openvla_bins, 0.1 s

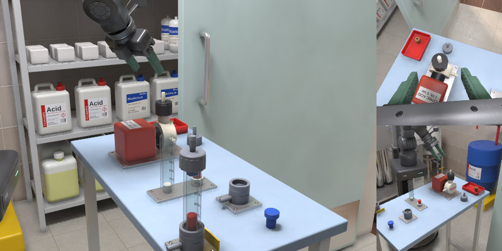R -107 -150 1094, 36 56 75, 82 19 -54, 70. Camera 470, 1 -95 -32

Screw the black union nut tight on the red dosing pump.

done
